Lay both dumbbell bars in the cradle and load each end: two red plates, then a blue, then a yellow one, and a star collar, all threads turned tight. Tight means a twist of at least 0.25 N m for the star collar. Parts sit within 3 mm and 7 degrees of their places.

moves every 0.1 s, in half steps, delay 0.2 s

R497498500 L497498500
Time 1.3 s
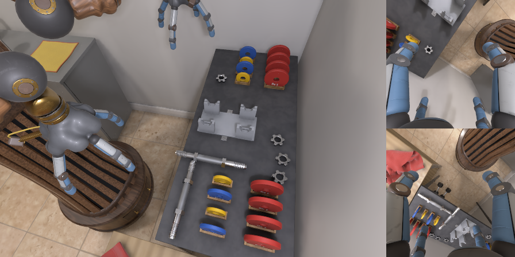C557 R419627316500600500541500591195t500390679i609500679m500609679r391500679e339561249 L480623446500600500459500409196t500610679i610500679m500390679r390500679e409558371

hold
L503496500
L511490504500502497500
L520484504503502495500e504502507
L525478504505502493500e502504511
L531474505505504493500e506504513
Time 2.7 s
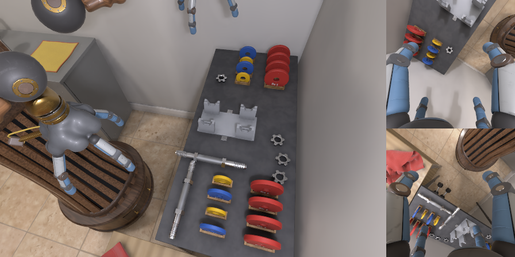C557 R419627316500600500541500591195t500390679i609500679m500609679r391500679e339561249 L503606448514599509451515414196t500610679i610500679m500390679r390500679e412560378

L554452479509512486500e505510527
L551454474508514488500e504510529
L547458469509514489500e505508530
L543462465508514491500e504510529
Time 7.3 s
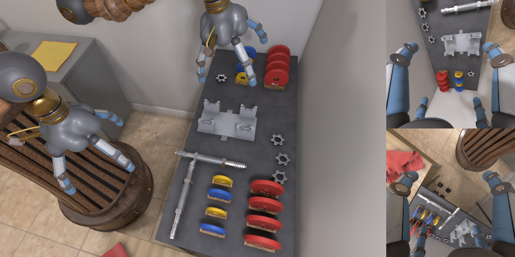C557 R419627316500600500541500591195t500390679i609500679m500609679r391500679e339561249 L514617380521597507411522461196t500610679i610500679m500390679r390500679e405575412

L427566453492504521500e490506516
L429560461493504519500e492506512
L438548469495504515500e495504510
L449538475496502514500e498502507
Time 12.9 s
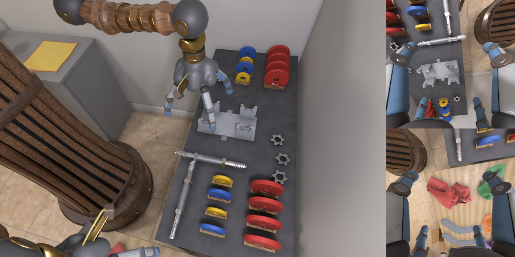C557 R437638247500600500535500406195t500390679i609500679m500609679r391500679e341578288 L490638366500600500406500465196t500610679i610500679m500390679r390500679e399578417

B501501500
B505505502
B511512504
B518520506
B525528509
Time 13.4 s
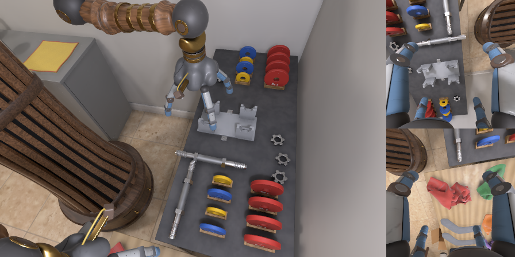C557 R437638247500600500535500407195t500390679i609500679m500609679r391500679e342579288 L491638366500600500407500464196t500610679i610500679m500390679r390500679e400578418

B531534511
B535539513
B538543514
B541546515
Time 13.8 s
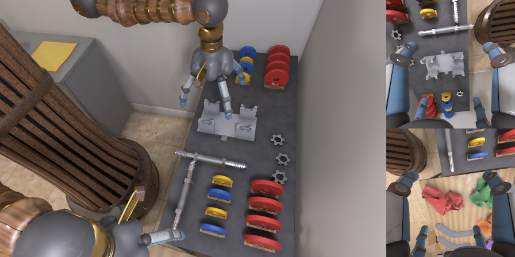C557 R455638257500600500538500407195t500390679i609500679m500609679r391500679e358578295 L505638377500600500408500462196t500610679i610500679m500390679r390500679e413577426

B543548515
B543549516
B543549516
B542548515
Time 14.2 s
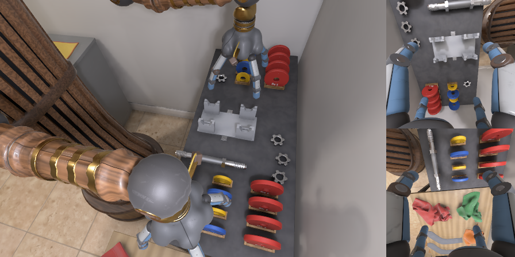C557 R484638274500600500542500409195t500390679i609500679m500609679r391500679e385578308 L529638396500600500409500458196t500610679i610500679m500390679r390500679e435578442

B541546514
B537542514
B533537512
B528531510
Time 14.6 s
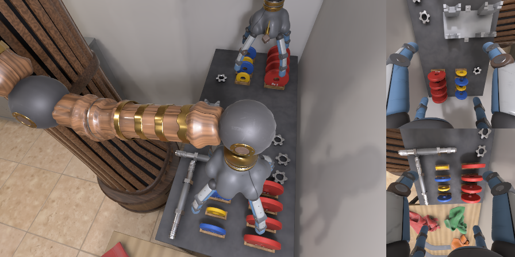C557 R514638295500600500546500411195t500390679i609500679m500609679r391500679e414579324 L553638419500600500411500454196t500610679i610500679m500390679r390500679e457578459

B523524508
B516517506
B509510504
hold
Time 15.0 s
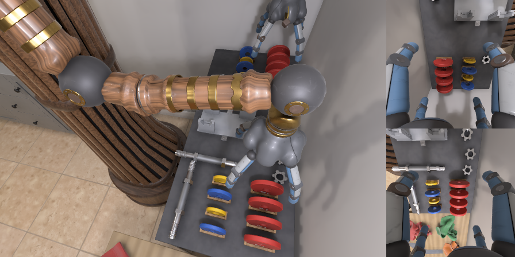C557 R534638309500600500549500413195t500390679i609500679m500609679r391500679e432579335 L569638435500600499413499451196t500610679i610500679m500390679r390500679e471578471

hold
hold
hold
hold
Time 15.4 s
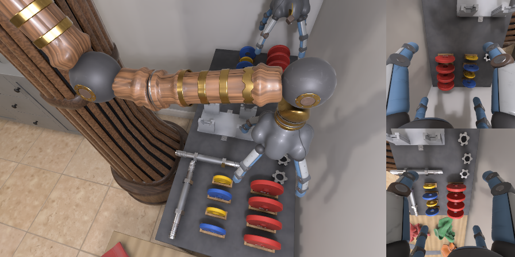C557 R537638312500600500549500413195t500390679i609500679m500609679r391500679e436579337 L572638437500600500413500450196t500610679i610500679m500390679r390500679e473578474

hold
hold
hold
hold
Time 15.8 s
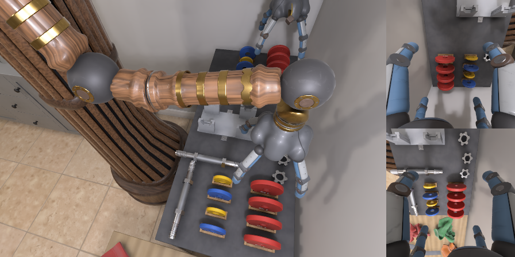C557 R537638312500600500549500413195t500390679i609500679m500609679r391500679e436578337 L572638437500600500413500450196t500610679i610500679m500390679r390500679e474578474

hold
R497500500 L497500500
R498510501e507506496 L498508501e510506499
R498524501e507522496 L500522500e508522501
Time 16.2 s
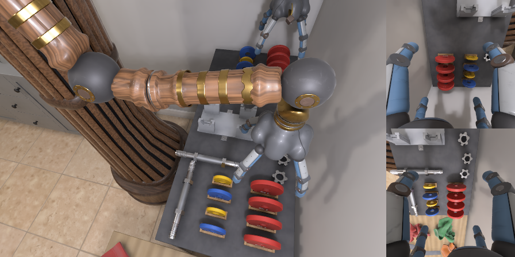C557 R537638312500600500549500413195t500390679i609500679m500609679r391500679e436579337 L572638437500600500413500450196t500610679i610500679m500390679r390500679e474578474

R498536501e506536498 L498538501e507536499
R500546500e507540499 L498548501e506540498
R497550500e507540499 L497550500e504540499
R497546500e506538498 L497546500e506538500
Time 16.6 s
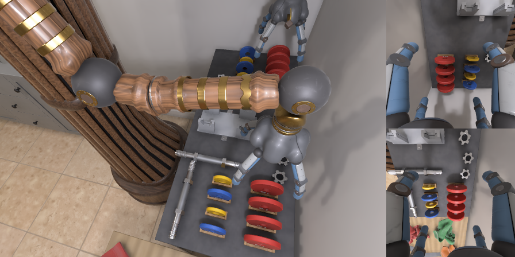C557 R537643312500600500549500413195t500390679i609500679m500609679r391500679e436583337 L572643437500600500413500450196t500610679i610500679m500390679r390500679e474582474

R497540500e506538498 L497540500e506538500
R497536500e506538498 L497536500e507538499
R497538500e506538498 L497538500e507538499
R498538501e507538496 L498538501e507538499
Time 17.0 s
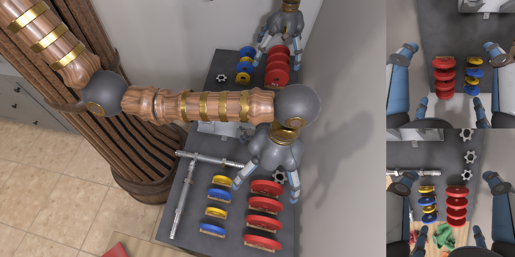C557 R538654312500600500549500413195t500390679i609500679m500609679r391500679e436592337 L572654437500600500413500450196t500610679i610500679m500390679r390500679e474592474

R498540501e506538498 L498540501e507538499
R497536500e506538498 L497536500e508538501
R497526500e507538496 L497526500e508538501
R497510500
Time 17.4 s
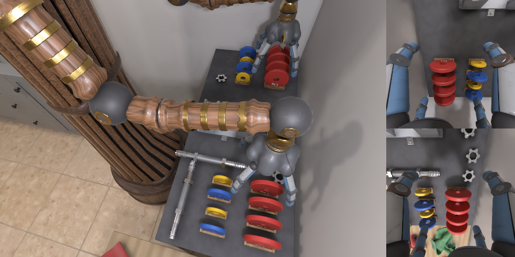C557 R538663312500600500549500413195t500390679i609500679m500609679r391500679e436601337 L572663437500600500413500450196t500610679i610500679m500390679r390500679e474601474

hold
hold
hold
R498500501
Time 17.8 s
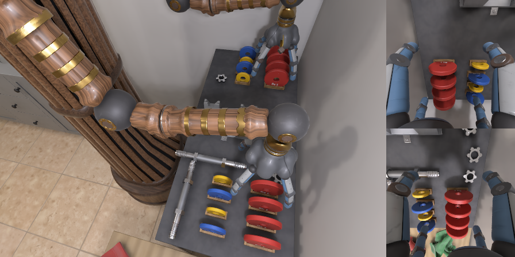C557 R538666312500600500549500413195t500390679i609500679m500609679r391500679e436607337 L572666437500600500413500450196t500610679i610500679m500390679r390500679e474606474

R498500501t500502500i498500500m500498500r502500500
R494502505500504500500t500508500i492500500m500492500r508500500
R487504509500512500500t500512500i488500500m500488500r512500500
R478508514497522500500t500511500i489500500m500489500r511500500
R469512522497530500500t500508500i489500500m500489500r511500500
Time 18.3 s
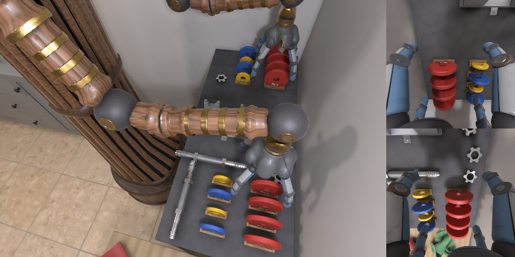C557 R537667312500600500548500413193t500393679i606500679m500606679r394500679e436607337 L572666437500600500413500450196t500610679i610500679m500390679r390500679e474606474

R464514526497536500500t500505500i489500500m500489500r511500500
R463514527497538500500t500505500i489500500m500489500r511500500
R461516526497538500500t500506500i489500500m500489500r511500500
R463516527497538500500t500507500i489500500m500489500r511500500
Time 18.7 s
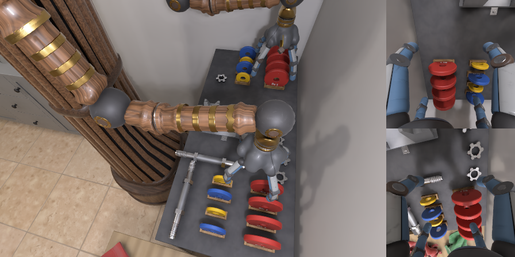C557 R531669316500600498529498404166t500406679i592500679m500592679r408500679e430610341 L572666437500600500413500450196t500610679i610500679m500390679r390500679e474606474

R461516529497538500500t500508500i489500500m500489500r511500500
R461516529497538500500t500508500i489500500m500489500r511500500
R461516529497538500500t500509500i489500500m500489500r511500500
R463516527497538500500t500509500i488500500m500488500r512500500
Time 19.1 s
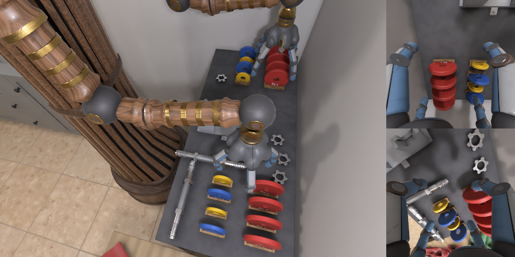C557 R523673322499600496499496400144t500414679i578500679m500578679r422500679e422612346 L572666437500600500413500450196t500610679i610500679m500390679r390500679e474606474

R461518526499538498500t500509500i488500500m500488500r512500500
R461516526497538497500t500509500i488500500m500488500r512500500
R460516527496536498500t500510500i488500500m500488500r512500500
R458516528497536500500t500512500i487500500m500487500r513500500
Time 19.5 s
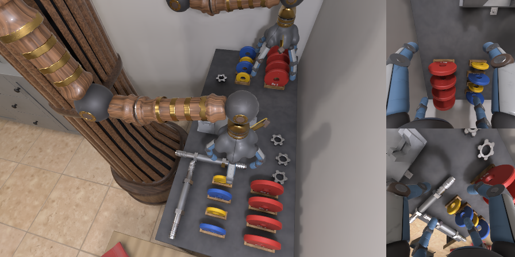C557 R516677328499600495470494405120t500425679i565500679m500565679r435500679e414614351 L572666437500600500413500450196t500610679i610500679m500390679r390500679e474606474

R461516529497536500500t500512500i487500500m500487500r513500500
R463516527497536497500t500512500i487500500m500487500r513500500
R461516526497536497500t500513500i494500500m500494500r506500500
R460516527496536498500t500513499i494500499m500494499r506500499
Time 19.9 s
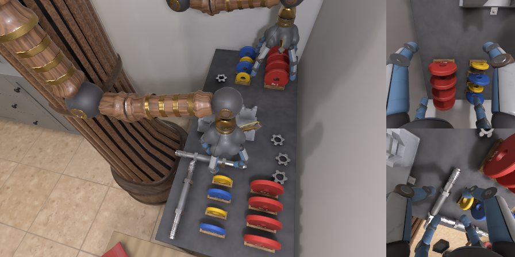C557 R507680334498600492445493417091t500439679i550500679m500550679r450500679e405615355 L572666437500600500413500450196t500610679i610500679m500390679r390500679e474606474

R464516526496532498500t500513500
R467518523497528497500t500504498i490500497m500490497r510500497
R478520514499520498500t500501500i499500500m500499500r501500500
R485522508500512500500t500502500i499500500m500499500r501500500
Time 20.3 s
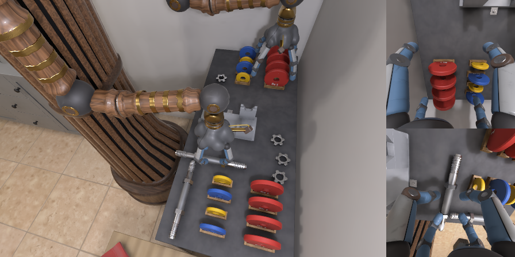C557 R499684340498599490425492435067t500455679i542500679m500542679r458500679e397616358 L572666437500600500413500450196t500610679i610500679m500390679r390500679e474606474

R493522501t500509499i494500498m500494498r506500498
R496522498t500502501i502500501m500502501r498500501
R497516497
R499510498t500497501
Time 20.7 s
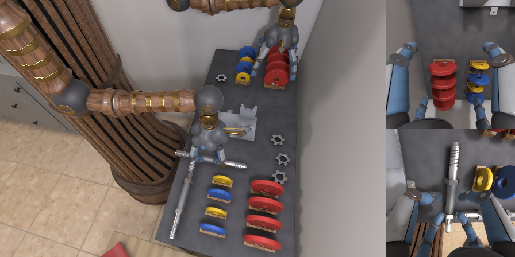C557 R496689342497599490418492443058t500460678i538500678m500538678r462500678e394616359 L572666437500600500413500450196t500610679i610500679m500390679r390500679e474606474

R499504498
hold
hold
hold
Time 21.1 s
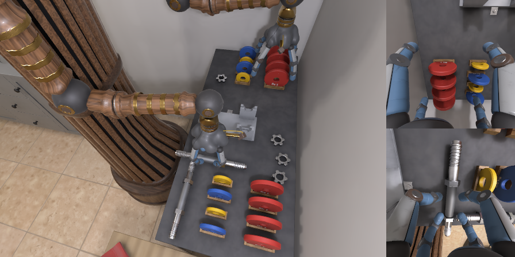C557 R496692342497599490418492443061t500459679i540500679m500540679r460500679e394616359 L572666437500600500413500450196t500610679i610500679m500390679r390500679e474606474

R497506500
R499514498
R497526497
R497534497
R499530496
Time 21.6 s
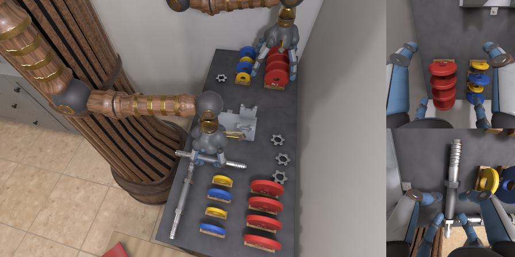C557 R496694341497599490418492443061t500459679i540500679m500540679r460500679e394616359 L572666437500600500413500450196t500610679i610500679m500390679r390500679e474606474

R497520497
hold
R497502500
hold
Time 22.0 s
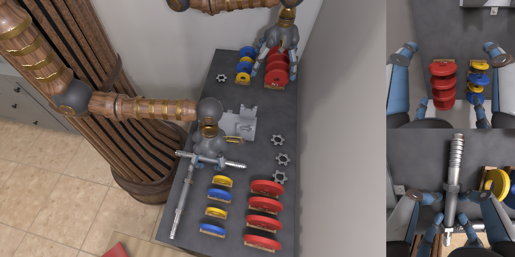C557 R496700341497599490418492443061t500459679i540500679m500540679r460500679e395616359 L572666437500600500413500450196t500610679i610500679m500390679r390500679e474606474

hold
Rt500506500i494500500m500494500r506500500
Rt500511500i489500500m500489500r511500500
Rt500512500i487500500m500487500r513500500
Rt500502499i496500498m500496498r504500498
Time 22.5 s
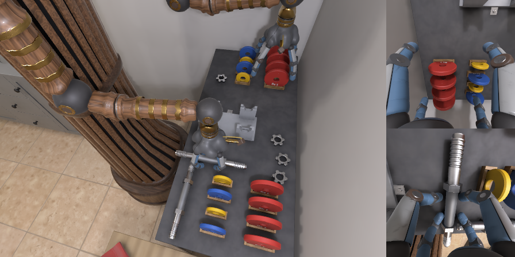C557 R496700341497599490418492443056t500462679i538500679m500538679r462500679e395616359 L572666437500600500413500450196t500610679i610500679m500390679r390500679e474606474

Rt500505496i489500494m500490494r512500494
Rt500511493i479499488m500482489r521501488
R500492500t500516491i474499485m500477487r527501485
R500482500r525503486
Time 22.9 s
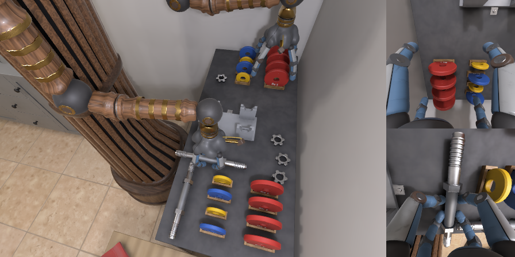C557 R496700341497599490418492443037t500471677i531502678m500528676r469498678e395616359 L572666437500600500413500450196t500610679i610500679m500390679r390500679e474606474

R503462503499496498500t500514492i480494488m496481489r521507488
R507440508500488500500i483491491m493483490r518509490 L496498501
R520412523502470499500i483489491r518510490
R537400539503448500500
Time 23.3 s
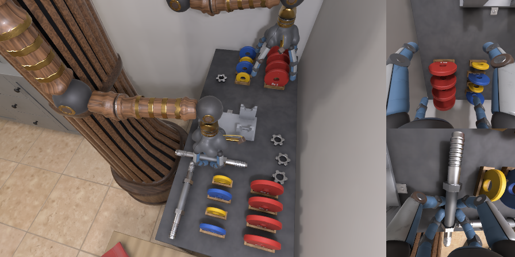C557 R496696341497599490419492441031t500473676i524506674m504523674r475494675e394616359 L572666437500600500413500450196t500610679i610500679m500390679r390500679e474606474

R555404553503428500500i483488491m492483490r518511490
R567420564503414500500t500514492i483487491r518512490
R575440573503410500500
R583466582502408499500i483485491m491483490r518513490
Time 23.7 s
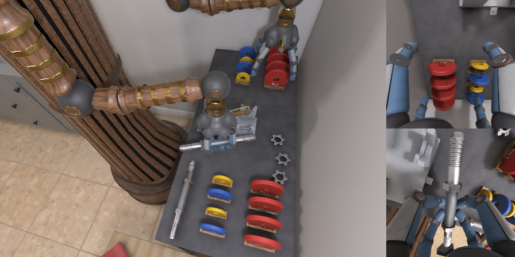C557 R506678350502600492452493413031t500473676i524506675m504523674r475494675e399616358 L572666437500600500413500450196t500610679i610500679m500390679r390500679e474606474

R587484586499408498500
R588490588499408496500t500515492i483484490m490483490r518514489
R577498576499420496500
R560510559500438497500i483483490m489483490r519515489
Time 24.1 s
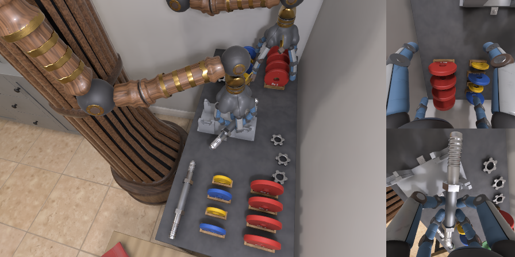C557 R525673368506600494519493402031t500472676i524505675m504523674r475494675e415614355 L572666437500600500413500450196t500610679i610500679m500390679r390500679e474606474

R537516536502460496500
R516514515502482496500i483482490m487483490r519516490
R500506500
Ri483480490r519516489
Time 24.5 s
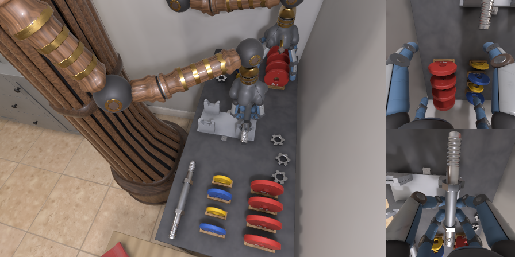C557 R537677379509599496557492418031t500472676i525505675m504523674r475495675e428611355 L572667437500600500413500450196t500610679i610500679m500390679r390500679e474606474

R496492498
Rt501516491m486482489r519517488
hold
R499494498500502500500t501516491m485482489r519518488
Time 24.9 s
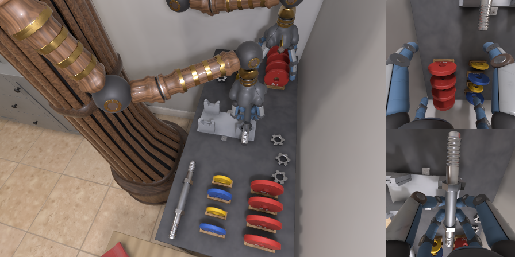C557 R536679379510599497557492418031t500472676i525504675m504523675r475495676e428611355 L572666437500600500413500450196t500610679i610500679m500390679r390500679e474606474

R499498498500504500500
R497506497500506500500t501516491m484482489r519519488
R496516498502506499500
R496518498t501516491i484480490m483482489
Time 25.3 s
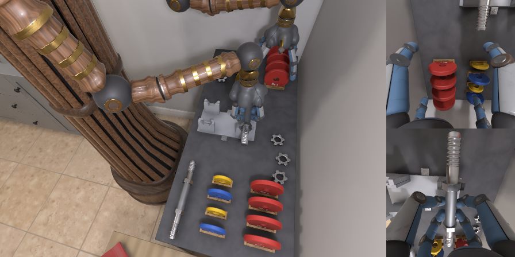C557 R537680379510599497555492417031t500472676i525504675m504523675r475495676e428611355 L572666437500600500413500450196t500610679i610500679m500390679r390500679e474606474

R497510500
R499500498t501516491m482482488r519520488
R497494500
hold
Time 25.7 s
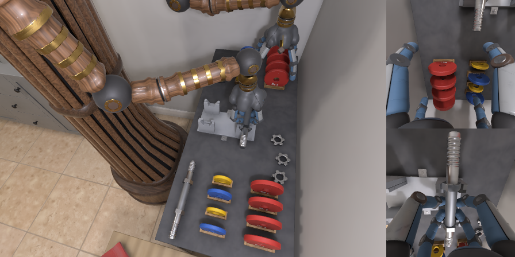C557 R537685379510599497553492416031t500472676i525505675m504523675r475495676e428611355 L572666437500600500413500450196t500610679i610500679m500390679r390500679e474606474

R497492500500500500500
hold
R499500498t501508496i491492496m492490495r511508495
Rt500499500i499500500m500499500r501500500
Ri501500500m500501500r499500500
Rt500499500i502499500m499502500r498501500
